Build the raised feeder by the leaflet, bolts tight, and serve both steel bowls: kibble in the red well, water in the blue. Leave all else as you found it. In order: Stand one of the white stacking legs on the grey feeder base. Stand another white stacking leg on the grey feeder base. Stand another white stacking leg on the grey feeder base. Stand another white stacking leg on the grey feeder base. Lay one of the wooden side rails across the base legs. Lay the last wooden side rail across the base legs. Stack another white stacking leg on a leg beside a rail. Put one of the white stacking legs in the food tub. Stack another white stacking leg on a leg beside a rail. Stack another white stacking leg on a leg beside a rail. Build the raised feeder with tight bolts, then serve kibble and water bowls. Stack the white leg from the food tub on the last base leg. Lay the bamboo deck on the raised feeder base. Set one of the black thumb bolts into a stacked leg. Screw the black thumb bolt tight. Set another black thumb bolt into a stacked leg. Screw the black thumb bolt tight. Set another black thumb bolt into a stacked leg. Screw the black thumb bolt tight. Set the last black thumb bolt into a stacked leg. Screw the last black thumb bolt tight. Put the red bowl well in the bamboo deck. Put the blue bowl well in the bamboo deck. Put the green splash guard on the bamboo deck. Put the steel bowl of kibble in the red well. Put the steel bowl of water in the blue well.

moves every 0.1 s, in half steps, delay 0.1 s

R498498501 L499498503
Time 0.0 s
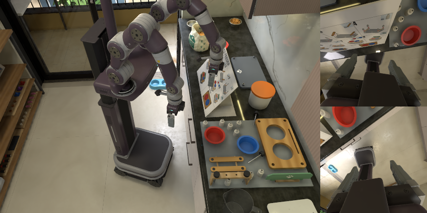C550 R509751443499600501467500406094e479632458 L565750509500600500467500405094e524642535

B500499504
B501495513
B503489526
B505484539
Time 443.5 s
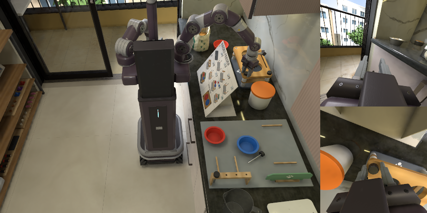C550 R629785555499600501448499585039e576686571 L499817703547499589589500453036e469749646

R498498499501424498500
R497498501501396498500
R497498501498388499500
R498498499498386499500
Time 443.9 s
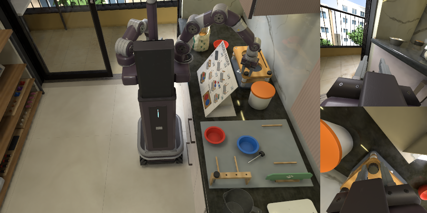C550 R629785555500600501411500545039e575686570 L499817703547499589589500453036e469749646

R498498499500386500500
R498498499500388500500
R498498499498388499500
R498498499498388499500
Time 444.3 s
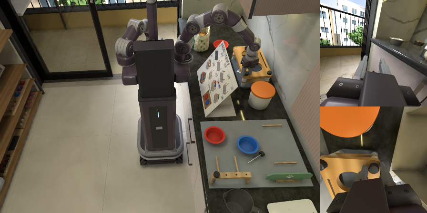C550 R629785555500600501407501464039e575686570 L499817703547499589589500453036e469749646

R497498501500386500500
R498498499500386500500
R498498499498388499500
R498498499498388499500
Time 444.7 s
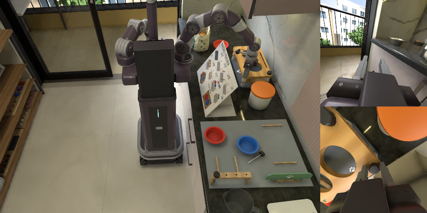C550 R629785555500600501464501407039e575686570 L499817703547499589589500453036e469749646

R498498499498386499500
R498498499500386500500
R498498499500388500500
R498498499498388499500
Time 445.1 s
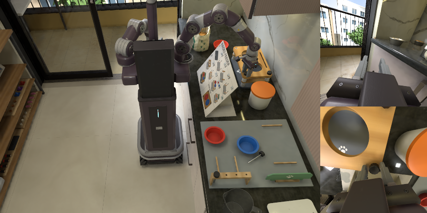C550 R629785555500600501545501410039e575686570 L499817703547499589589500453036e469749646

R498498499498386499500
R497498501498386499500
R498498499498388499500
R498498499498388499500
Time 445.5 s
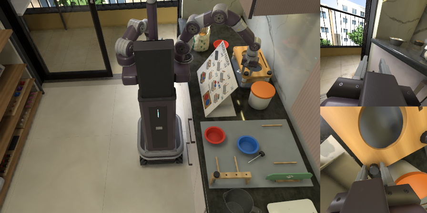C550 R629785555500600501596500473039e575686571 L499817703547499589589500453036e469749646

R498498499500388500500
R498498499501416498500
R498498499501460498500
hold
